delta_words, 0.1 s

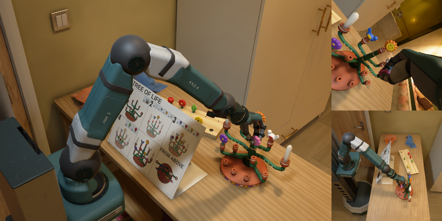R 319 798 904, 29 95 -15, 75 -13 64, 8, tips 15 36 124, 20 58 125, 4 59 125. Base. Camera 1015, 1 60 80, 100 -1 0

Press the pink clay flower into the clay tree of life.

R right 37 down 31 near 20 tipaway 1 cw 3 tipright 1 close 8t501512496i500493497m500495498 B500500500
